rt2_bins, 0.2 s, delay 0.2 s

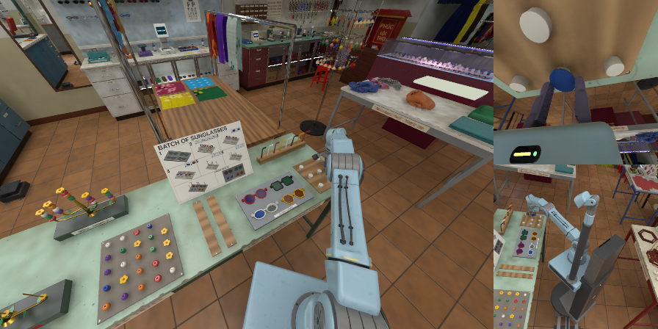R 792 -72 32, 10 -10 -99, 72 69 1, 35. Base. Head 15 46. Camera 18 205 713, 67 18 -72, 26 -97 0

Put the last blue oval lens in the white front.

0 109 142 135 128 128 128 144 128 128 128 128 128
